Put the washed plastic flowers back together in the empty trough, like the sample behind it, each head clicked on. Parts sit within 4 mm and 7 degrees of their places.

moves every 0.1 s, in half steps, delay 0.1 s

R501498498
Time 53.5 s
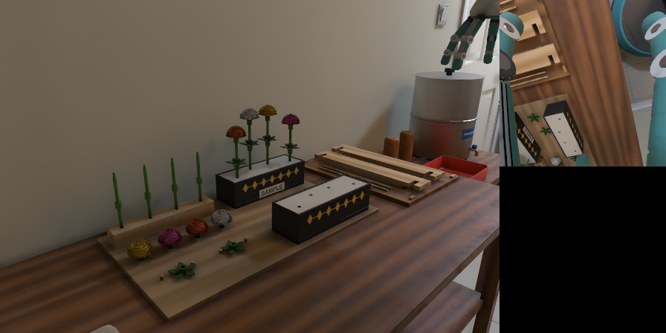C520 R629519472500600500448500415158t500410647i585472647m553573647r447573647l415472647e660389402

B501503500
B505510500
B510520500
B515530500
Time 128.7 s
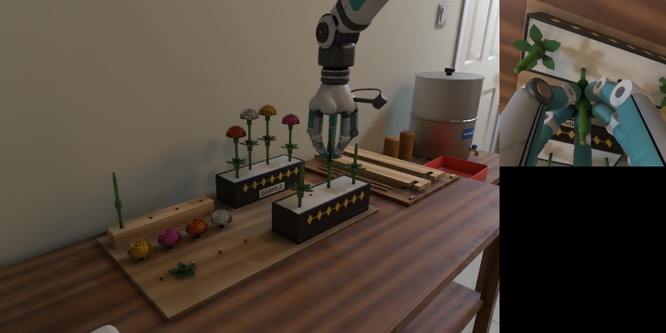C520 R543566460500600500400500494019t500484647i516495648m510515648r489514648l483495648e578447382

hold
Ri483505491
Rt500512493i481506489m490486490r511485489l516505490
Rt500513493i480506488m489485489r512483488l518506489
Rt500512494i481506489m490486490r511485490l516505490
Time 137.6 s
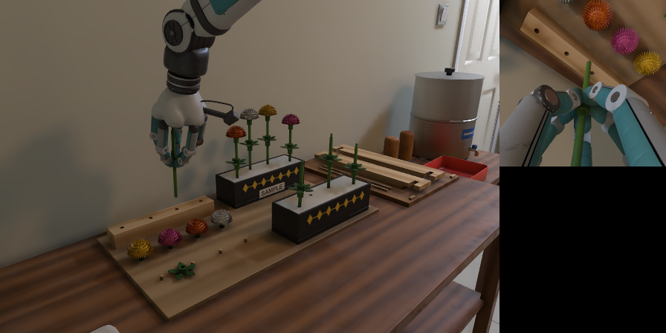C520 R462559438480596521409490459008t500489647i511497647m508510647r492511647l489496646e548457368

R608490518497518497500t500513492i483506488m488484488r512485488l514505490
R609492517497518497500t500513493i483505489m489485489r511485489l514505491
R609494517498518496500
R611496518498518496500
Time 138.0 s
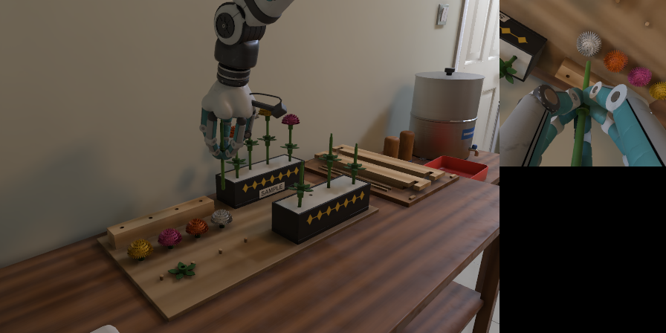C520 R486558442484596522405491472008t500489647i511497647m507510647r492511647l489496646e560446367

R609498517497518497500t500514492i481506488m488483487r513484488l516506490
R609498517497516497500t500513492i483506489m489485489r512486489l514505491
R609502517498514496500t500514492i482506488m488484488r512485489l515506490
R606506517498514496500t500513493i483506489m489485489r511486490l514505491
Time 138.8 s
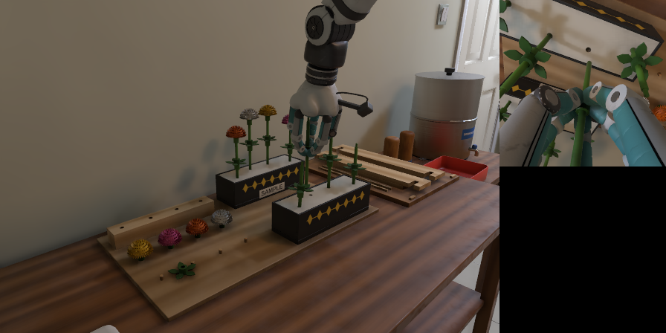C520 R529560450492597521400493493008t500489647i511497647m508510647r492511647l489496646e577437368

hold
R500498497
hold
hold
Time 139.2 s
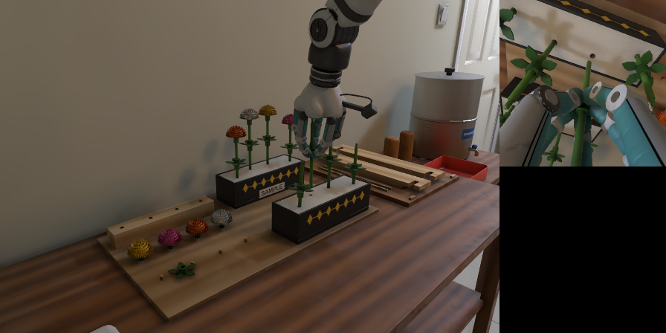C520 R531561450492597521400494494008t500489647i511497647m508510647r492511647l489496646e578438368

hold
R500498497
hold
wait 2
R503506500496500502500
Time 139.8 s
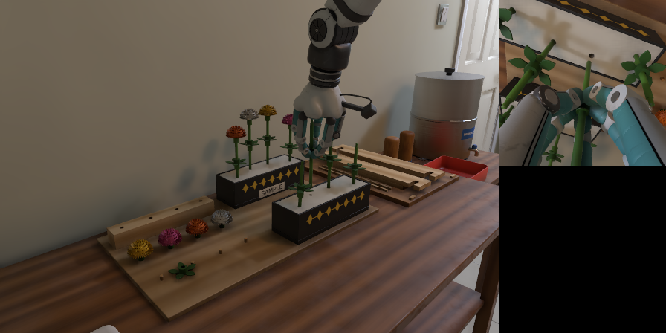C520 R530561450493597521400494494008t500489647i511497647m508510647r492511647l489496646e578437368

R504512501493500505500
R503516503
R502520501
R501526498
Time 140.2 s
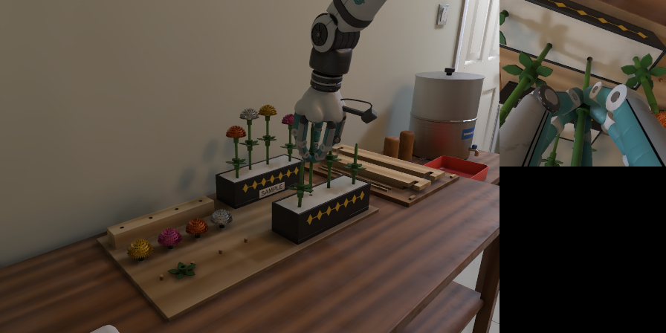C520 R531564451491598518401492494008t500489647i511497647m508510647r492511647l489496646e577439370

R501530498
R501530498500500500500m488485488r512486489l513506491
R501524498
R501512498
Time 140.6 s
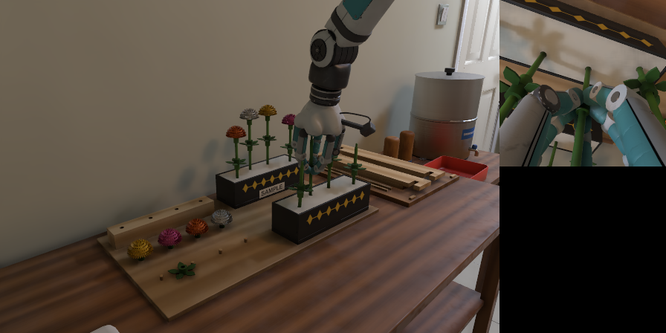C520 R531571450491598518401492494009t500490647i511497647m507511647r492511647l489497646e576442373

hold
Ri482506488m488483488r512484489l514506491
Ri483506489m488484488r512485489l513505491
Rt500509495i487505492m491488492r509489492l510504494
Rt500503498i495502497m497496497r503496497l504501498
R501498498t500499500i501500500m500501500r500501500l499500500
hold
Rt500499500i501500500m500500499r500500499
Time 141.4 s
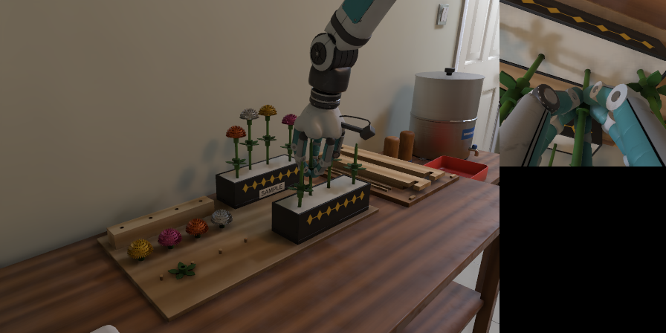C520 R531572450491598518401492494012t500488647i513496647m508512648r491512648l487496647e575442374

Rm500500499r500500499l499500499
Rt500497499i503499499m502502499r499502499l497499499
Rt500492499i506498499m504505499r496505499l493498499
Rt500490500i508497500m505507500r495507500l491497501
Rt500491500i508497500m505506500r495506500l491497501
Rm503504500l495498501
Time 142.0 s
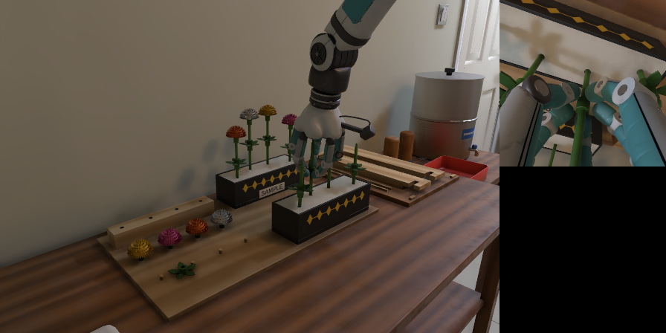C520 R531572450491598518401492494024t500480647i518495646m512516646r488516646l481495645e575442374

Rr499501500
R503494500l500499500
R501470498
R501442498
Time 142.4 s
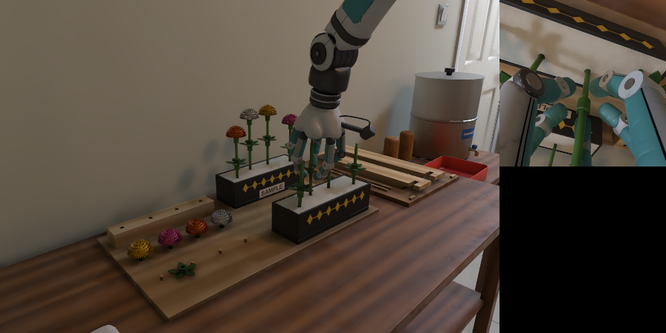C520 R531572450491598518401492494033t500476647i523493646m515520646r486520647l477493646e575442374

R501422498
R501418498
R493430489
R484448476498498499500
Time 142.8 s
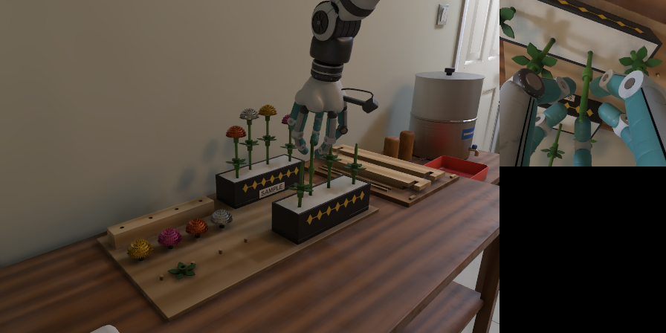C520 R531556450491598519401492494033t500475647i523493646m515520646r486520647l477492646e579436367

R462474452498498496500
R442498432498498496500
R430516425500496497500
R426526427500496497500
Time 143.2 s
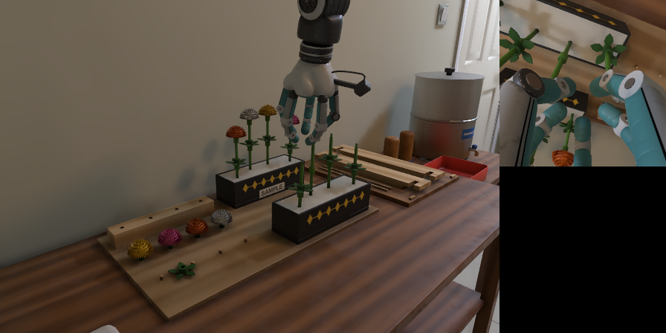C520 R522550440493598518400494493033t500475647i523493646m515520646r486520647l477492646e578433361

R425534431498496496500
R422536437497496497500
R420538443497496497500
R420542446498496496500
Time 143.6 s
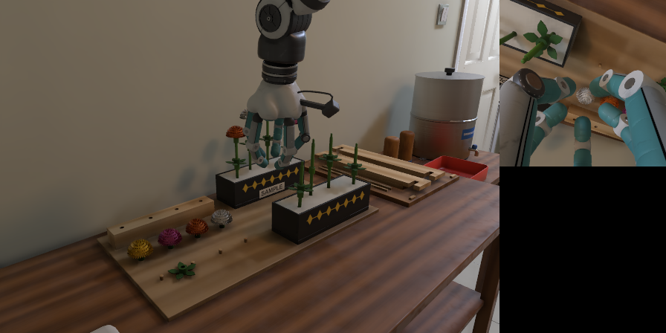C520 R505557425495598517401497490033t500475647i523493646m515520646r486520647l477492646e569436358

R418546449498496496500
R418546451497496497500
R418550457497494497500
R417552461500494497500
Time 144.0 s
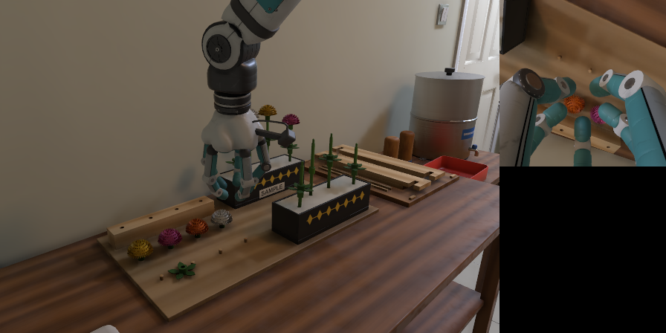C520 R487568413498599515401500487033t500475647i523493646m515520646r486520647l477492646e555444358

R421558467500496497500
R427564472498498499500
R446562483498498499500
R468552491
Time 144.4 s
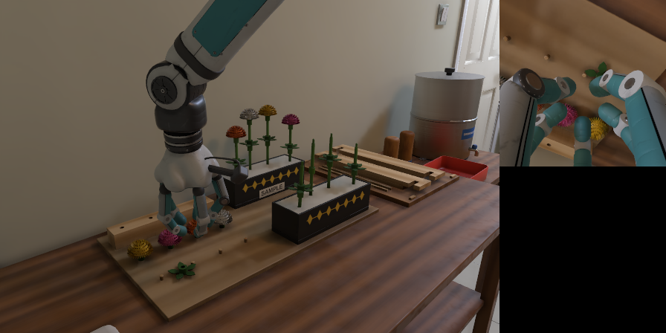C520 R469581405501599514401503484033t500475647i523493646m515520646r486520647l477492646e541458358

R488528498
R500508500
R503498500
hold
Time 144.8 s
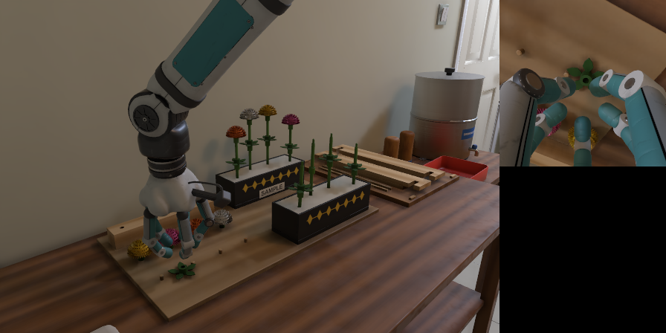C520 R464589404501599514402504483033t500475647i523493646m515520646r486520647l477492646e536464359

R503500500
R503518500
R504538501
R503544503500498500500
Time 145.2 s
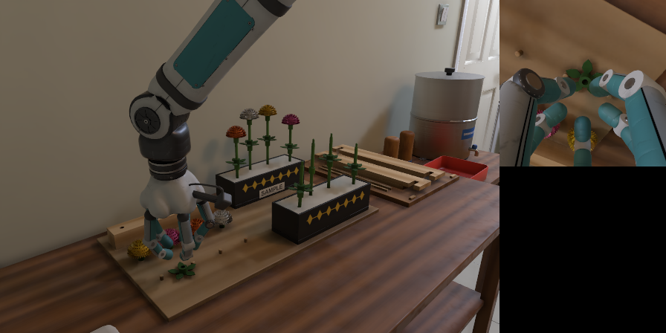C520 R464591403501599514402504483033t500475647i523493646m515520646r486520647l477492646e536465359

R502538501
R503528500
R503518500
hold
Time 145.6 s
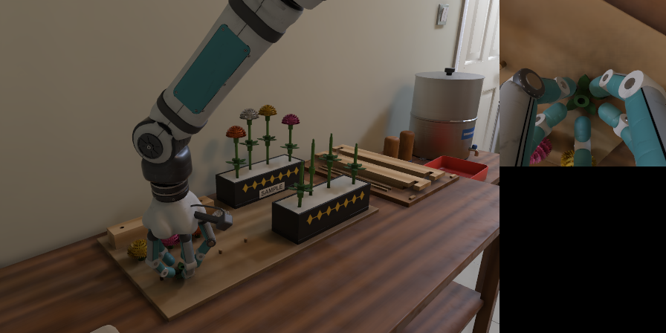C520 R465600403501599514402504482033t500475647i523493646m515520646r486520647l477492646e533471360

hold
hold
hold
R503498503
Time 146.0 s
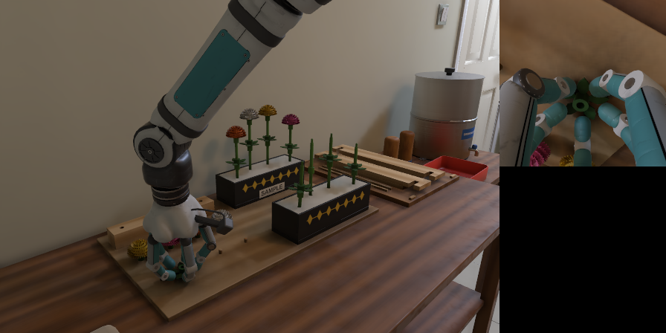C520 R465601403501599514402504482033t500475647i523493646m515520646r486520647l477492646e533471360

hold
hold
hold
hold
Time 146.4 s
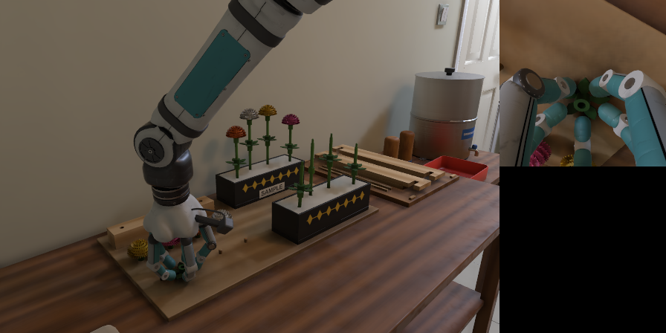C520 R465601404501599514402504482033t500475647i523493646m515520646r486520647l477492646e533471361

R503498500499500502500
R503498500496500502500t500504500i497501500m498497500r502497500l503501500
R503498503492500501500t500505500i496501500m497496500r503496500l504502500
R503498503489500501500t500505500i496501500r503496500l504502500
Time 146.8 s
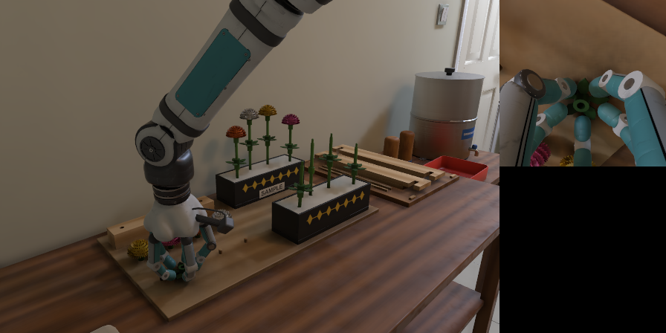C520 R465601404501599512402503482030t500477647i522493646m514519647r486518647l478493646e533471361

R503500503486500501500t500505500i495501500m497496500r503496500l504502500
R503500503486500501500t500505500i495501500m497496500r503496500l505501500
R503500503487500502500t500505500i495502500m497496500r503496500l505501500
R503500503t500500499i495502500m497496500r504495500l505502500
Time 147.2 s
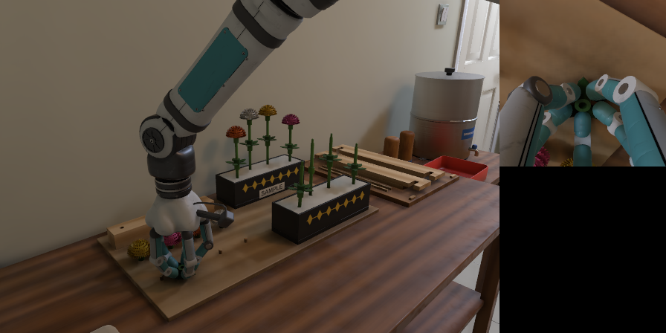C520 R465601404500600502402501482019t500483647i518494647m511515647r489514647l482494647e534473364

Rt500499499i494502499m496495499r504495499l506502499
Rt500502499i497501498m498497498r502497498l503501498
R504498501t500508497i490503494m494492494r506492494l509504494
R504476501t500513494i483506490m490486490r510486490l516506490
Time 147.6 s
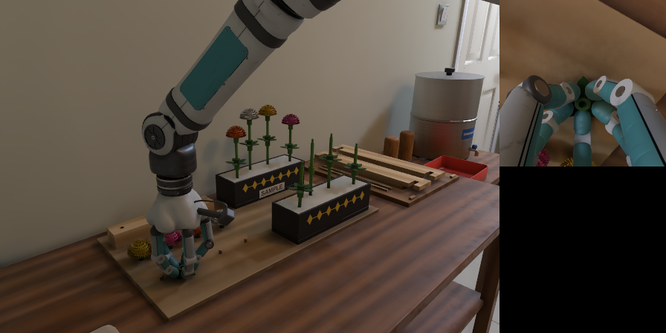C520 R465600404500600500402500482019t500482647i517494648m510514648r490514648l483494648e534473365

R508448506t500515492i479507487m487483487r513483487l520507487
R525428516500502500500t500515492
R546420529
R559422539500504500500
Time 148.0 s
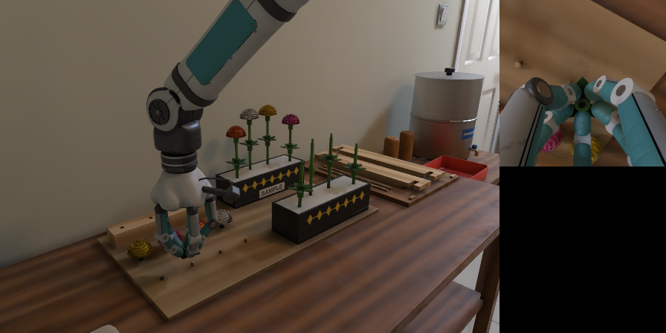C520 R468589406500600500402500483018t500483647i517494647m510514648r490514648l483494647e538467364

R566428543
R571432547498504499500
R572434548498504499500
R572436548500504500500
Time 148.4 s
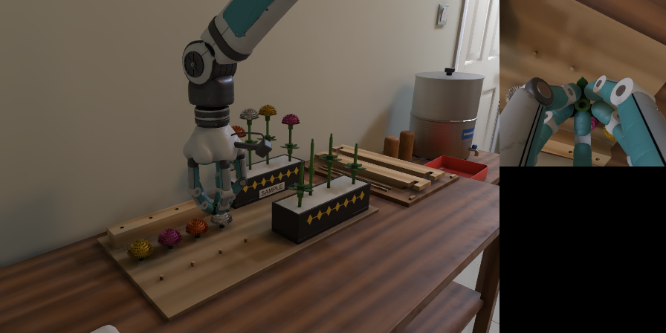C520 R483573417499600500401499486018t500484647i517494647m510514648r490514648l483494647e549454366

R574438549500504500500
R575438551501506498500
R576440549
R574442549500504500500
